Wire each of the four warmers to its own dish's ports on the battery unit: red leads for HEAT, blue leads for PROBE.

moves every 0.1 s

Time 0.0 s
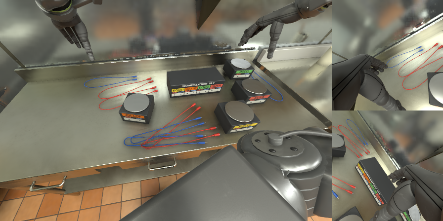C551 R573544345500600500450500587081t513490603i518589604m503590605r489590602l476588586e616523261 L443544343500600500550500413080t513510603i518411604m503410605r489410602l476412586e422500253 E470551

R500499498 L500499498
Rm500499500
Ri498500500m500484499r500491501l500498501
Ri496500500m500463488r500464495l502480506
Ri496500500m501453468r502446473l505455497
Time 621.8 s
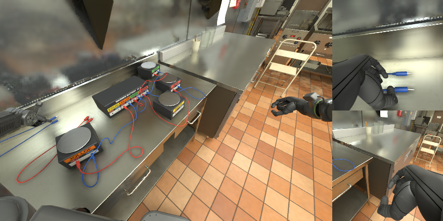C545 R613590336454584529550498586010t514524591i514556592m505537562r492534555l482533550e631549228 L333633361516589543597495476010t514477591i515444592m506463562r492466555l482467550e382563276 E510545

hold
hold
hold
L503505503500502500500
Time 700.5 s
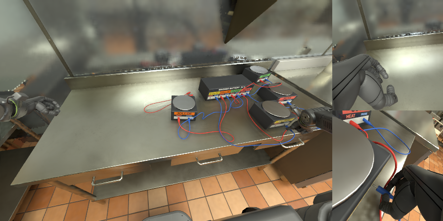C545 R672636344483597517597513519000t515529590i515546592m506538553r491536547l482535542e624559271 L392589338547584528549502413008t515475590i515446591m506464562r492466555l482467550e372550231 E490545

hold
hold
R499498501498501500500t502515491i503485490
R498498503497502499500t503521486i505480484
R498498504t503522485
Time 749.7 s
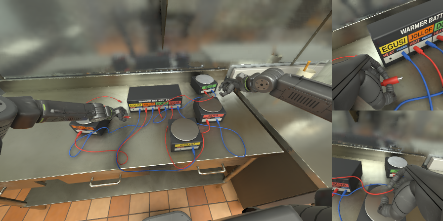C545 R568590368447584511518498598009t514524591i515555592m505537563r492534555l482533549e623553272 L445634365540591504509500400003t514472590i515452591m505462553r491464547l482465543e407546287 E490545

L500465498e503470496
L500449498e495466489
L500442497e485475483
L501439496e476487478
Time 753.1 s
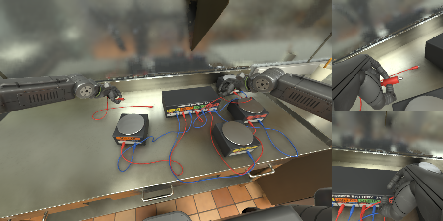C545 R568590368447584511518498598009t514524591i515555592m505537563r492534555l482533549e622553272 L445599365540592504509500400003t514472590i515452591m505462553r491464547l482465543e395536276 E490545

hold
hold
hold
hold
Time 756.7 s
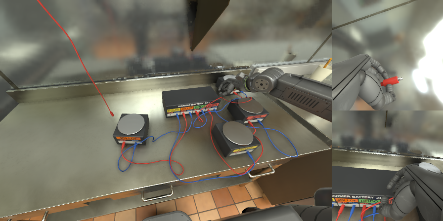C545 R568590368447584511518498598009t514524591i515555592m505537563r492534555l482533549e623553272 L423429339533459585587478456003t514472590i515452591m505462553r491464547l482465543e401501252 E490545

L496434494509499493500e549471513
L497446495506499496500
L498458496
L498474497503499499500
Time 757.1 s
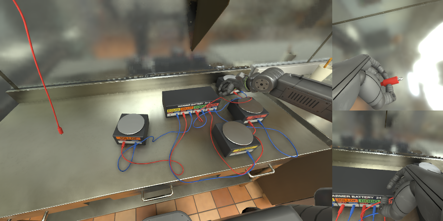C545 R568590368447584511518498598009t514524591i515555592m505537563r492534555l482533549e623553272 L422413338531453583586477455003t514472590i515452591m505462553r491464547l482465543e416493255 E490545

L498487498502499499500
L498495498
hold
hold
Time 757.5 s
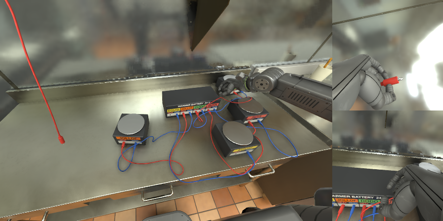C545 R568590368447584511518498598009t514524591i515555592m505537563r492534555l482533549e623553272 L422409338530452582586477455003t514472590i515452591m505462553r491464547l482465543e420491256 E490545

hold
hold
hold
L498500498
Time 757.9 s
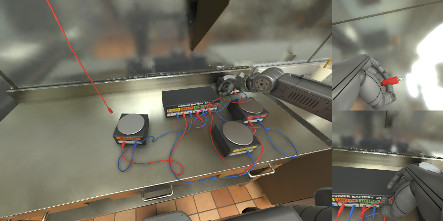C545 R568590368447584511518498598009t514524591i515555592m505537563r492534555l482533549e623553272 L422409338530452582586477455003t514472590i515452591m505462553r491464547l482465543e420491256 E490545

Lt500491496
hold
hold
hold
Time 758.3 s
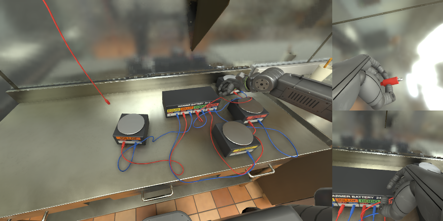C545 R568590368447584511518498598009t514524591i515555592m505537563r492534555l482533549e623553272 L422409338530452582586477455002t513472590i515452591m505462553r491464547l482465543e420491256 E490545

hold
hold
hold
hold
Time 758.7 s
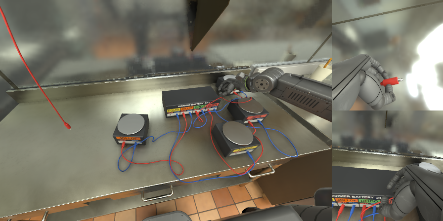C545 R568590368447584511518498598009t514524591i515555592m505537563r492534555l482533549e623553272 L422409338530452582586477455002t513472590i515452591m505462553r491464547l482465543e420491256 E490545

hold
hold
hold
hold
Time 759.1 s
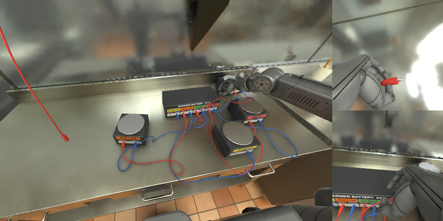C545 R568590368447584511518498598009t514524591i515555592m505537563r492534555l482533549e623553272 L422409338530452582586477455002t513472590i515452591m505462553r491464547l482465543e420491256 E490545

hold
hold
hold
hold
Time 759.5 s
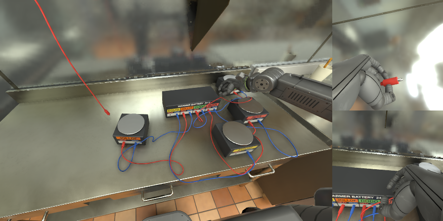C545 R568590368447584511518498598009t514524591i515555592m505537563r492534555l482533549e623553272 L422409338530452582586477455002t513472590i515452591m505462553r491464547l482465543e420491256 E490545

hold
hold
hold
hold
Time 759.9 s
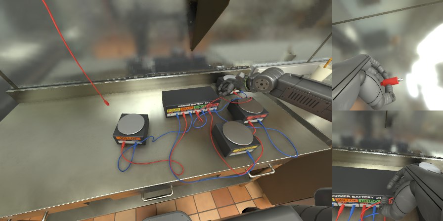C545 R568590368447584511518498598009t514524591i515555592m505537563r492534555l482533549e623553272 L422409338530452582586477455002t513472590i515452591m505462553r491464547l482465543e420491256 E490545

hold
hold
hold
hold
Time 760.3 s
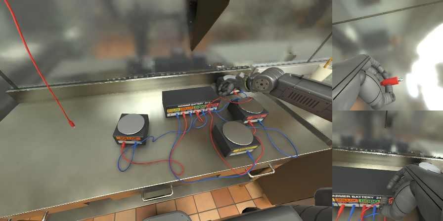C545 R568590368447584511518498598009t514524591i515555592m505537563r492534555l482533549e623553272 L422409338530452582586477455002t513472590i515452591m505462553r491464547l482465543e420491256 E490545

hold
hold
hold
hold
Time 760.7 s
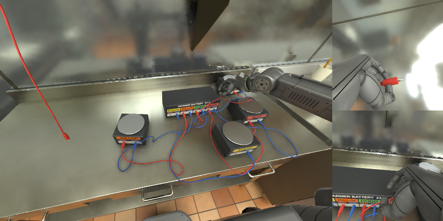C545 R568590368447584511518498598009t514524591i515555592m505537563r492534555l482533549e623553272 L422409338530452582586477455002t513472590i515452591m505462553r491464547l482465543e420491256 E490545

hold
hold
hold
hold
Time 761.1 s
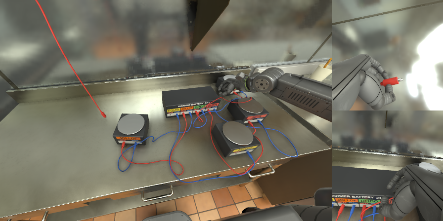C545 R568590368447584511518498598009t514524591i515555592m505537563r492534555l482533549e623553272 L422409338530452582586477455002t513472590i515452591m505462553r491464547l482465543e420491256 E490545

hold
hold
hold
hold
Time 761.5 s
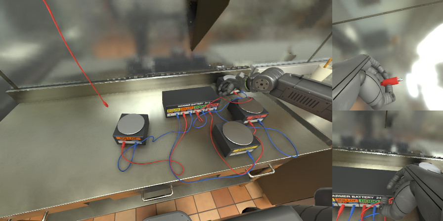C545 R568590368447584511518498598009t514524591i515555592m505537563r492534555l482533549e623553272 L422409338530452582586477455002t513472590i515452591m505462553r491464547l482465543e420491256 E490545

hold
hold
hold
hold
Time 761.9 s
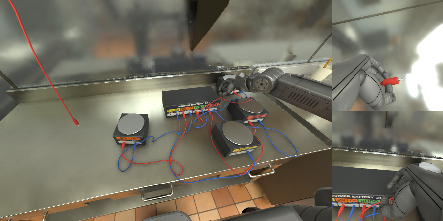C545 R568590368447584511518498598009t514524591i515555592m505537563r492534555l482533549e623553272 L422409338530452582586477455002t513472590i515452591m505462553r491464547l482465543e420491256 E490545

hold
hold
hold
hold
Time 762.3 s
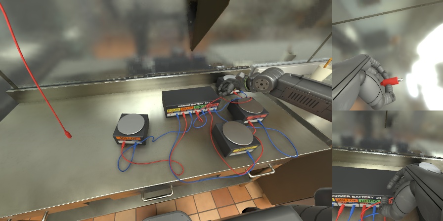C545 R568590368447584511518498598009t514524591i515555592m505537563r492534555l482533549e623553272 L422409338530452582586477455002t513472590i515452591m505462553r491464547l482465543e420491256 E490545

hold
hold
hold
Lt502491496
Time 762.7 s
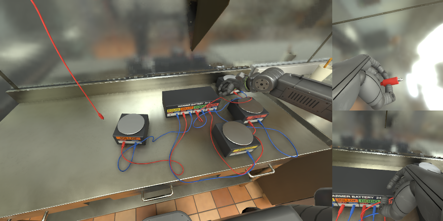C545 R568590368447584511518498598009t514524591i515555592m505537563r492534555l482533549e623553272 L422409338530452582586477455002t513472590i515452591m505462553r491464547l482465543e420491256 E490545

hold
hold
hold
hold
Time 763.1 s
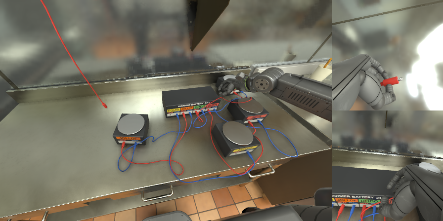C545 R568590368447584511518498598009t514524591i515555592m505537563r492534555l482533549e623553272 L422409338530452582586477455002t513472590i515452591m505462553r491464547l482465543e420491256 E490545

hold
hold
hold
L487505496
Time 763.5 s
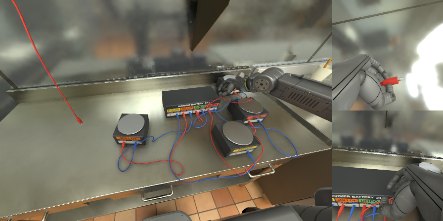C545 R568590368447584511518498598009t514524591i515555592m505537563r492534555l482533549e623553272 L422409338530452582586477455002t513472590i515452591m505462553r491464547l482465543e420491256 E490545

L476509496499501500500
L465514495498502500500
L459516496
L458517497498502500500
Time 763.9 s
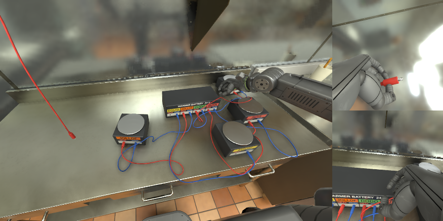C545 R568590368447584511518498598009t514524591i515555592m505537563r492534555l482533549e623553272 L411414338531453583586476454002t513472590i515452591m505462553r491464547l482465543e413494255 E490545

L459517497498502500500
L461519498497501500500
L462523498497501500500e475516493
L458531499496501500500e469521491
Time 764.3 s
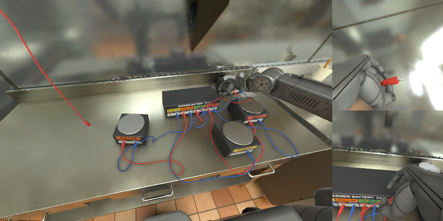C545 R568590368447584511518498598009t514524591i515555592m505537563r492534555l482533549e623552272 L399420338532455583585475454002t513472590i515452591m505462553r491464547l482465543e405499254 E490545

L454541500495502500500e464528489
L454549501494503500500e462533489
L459554503493503500500e464535488
L466556505492503499500
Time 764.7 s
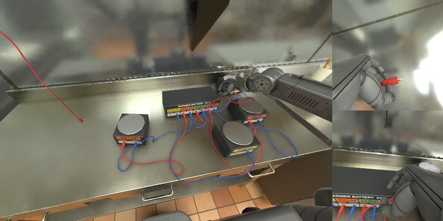C545 R569590368447584511518498598009t514524591i515555592m505537563r492534555l482533549e623553272 L386436339534461585584472453002t513472590i515452591m505462553r491464547l482465543e394509250 E490545

L473556507491503499500
L480556509491503499500
L485557510490503499500
L493560512488504499500
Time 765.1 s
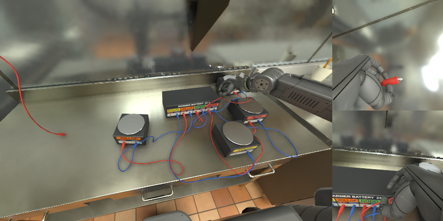C545 R568590368447584511518498598009t514524591i515555592m505537563r492534555l482533549e623553272 L379454343536469588582466454002t513472590i515452591m505462553r491464547l482465543e385519247 E490545

L500564513487504498500e485524491
L512568515485505498500e487523491
L522571517484505497500e490519493
L531571518483506497500
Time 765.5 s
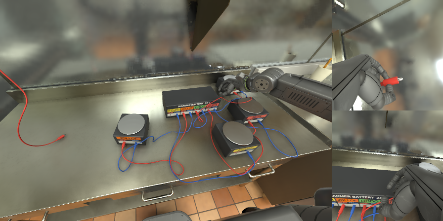C545 R569590368447584511518498598009t514524591i515555592m505537563r492534555l482533549e623553272 L383476348540481590579457456002t513472590i515452591m505462553r491464547l482465543e381526245 E490545

L537570520482506496500
L541568520481506496500
L544567521480507496500
L547566521480508496500e504503516
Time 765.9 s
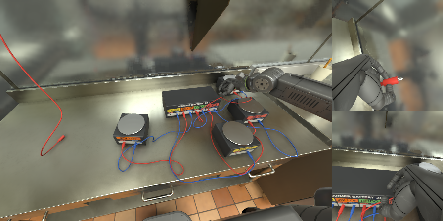C545 R568590368447584511518498598009t514524591i515555592m505537563r492534555l482533549e623553272 L396498355545498589574445461002t513472590i515452591m505462553r491464547l482465543e380530246 E490545

L548565520479508495500e507500520
L548564520479508495500e509500523
L548564519478508495500e511501527
L547564519478508495500e513502530
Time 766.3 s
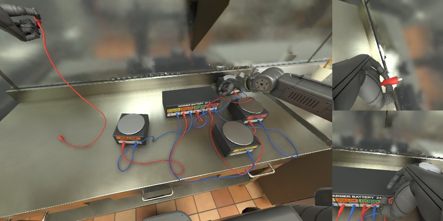C545 R568590368447584511518498598009t514524591i515555592m505537563r492534555l482533549e623553272 L411519361553515583568433469002t513472590i515452591m505462553r491464547l482465543e382531252 E490545

L545561518479508495500e514502531
L539552516482507496500
L533543513485506496500
L527537510487505497500
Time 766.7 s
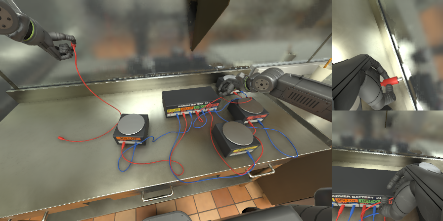C545 R568590368447584511518498598009t514524591i515555592m505537563r492534555l482533549e623553272 L424537366560528575562425478002t513472590i515452591m505462553r491464547l482465543e386532261 E490545

L525533509488505497500
L524532508489504497500
L524532508489504498500
L524531508490504498500
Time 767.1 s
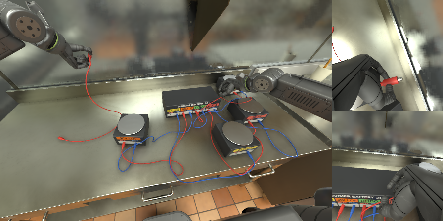C545 R569590368447584511518498598009t514524591i515555592m505537563r492534555l482533549e623553272 L432548369564535568559421485002t513472590i515452591m505462553r491464547l482465543e390533268 E490545

L522529507491503498500
L515520505
hold
hold
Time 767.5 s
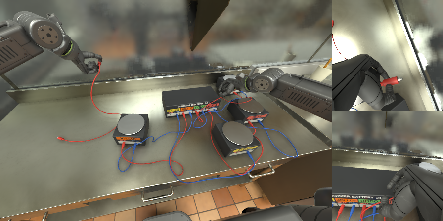C545 R568590368447584511518498598009t514524591i515555592m505537563r492534555l482533549e623553272 L437554371566539565558419489002t513472590i515452591m505462553r491464547l482465543e393535272 E490545

hold
hold
Lt502491495i502508496
hold
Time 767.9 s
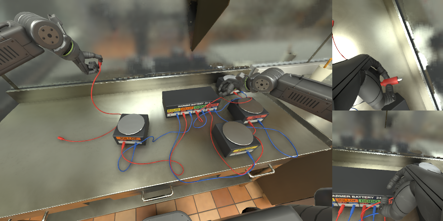C545 R568590368447584511518498598009t514524591i515555592m505537563r492534555l482533549e623553272 L437554371566539565558419489002t514472590i516452592m505462553r491464547l482465543e393535272 E490545

hold
L500499499
hold
hold
hold
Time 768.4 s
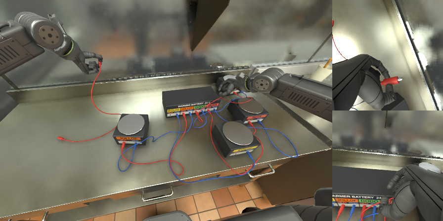C545 R568590368447584511518498598009t514524591i515555592m505537563r492534555l482533549e623553272 L437554371566539565558419489002t514472590i517452592m505462553r491464547l482465543e393535272 E490545

L498511495498499501500e499500498
L495525491496499503500e497504498
L492542487493498504500e494509496
L489554483491497506500e493512496
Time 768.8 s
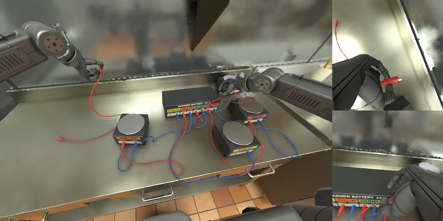C545 R568590368447584511518498598009t514524591i515555592m505537563r492534555l482533549e623553272 L436560370564542564560420492002t514472590i517452592m505462553r491464547l482465543e392536272 E490545

L488561480489496507500
L488562479488496507500
L489554480489496506500
L490543482490497505500
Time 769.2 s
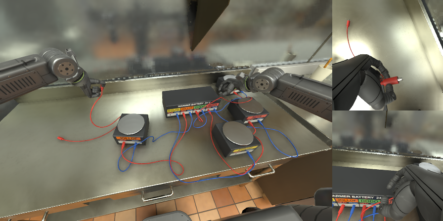C545 R569590368447584511518498598009t514524591i515555592m505537563r492534555l482533549e623553272 L432582363557555561566425506002t514472590i517452592m505462553r491464547l482465543e390541270 E490545

L494527487493498504500
hold
hold
hold
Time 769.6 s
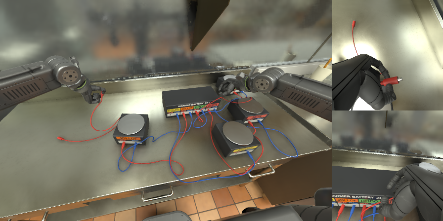C545 R568590368447584511518498598009t514524591i515555592m505537563r492534555l482533549e623553272 L431587361555560558568427510002t514472590i517452592m505462553r491464547l482465543e389542270 E490545

hold
L499499499
hold
B500495500
B500487500
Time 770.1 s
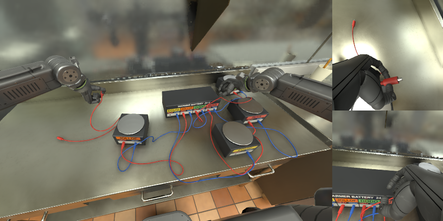C545 R569590368447584511518498598009t514524591i515555592m505537563r492534555l482533549e624553272 L431587361555559558568427510002t514472590i517452592m505462553r491464547l482465543e390542270 E490545

Lt502492497 B500478500
B500469500
B500461500
B500454501
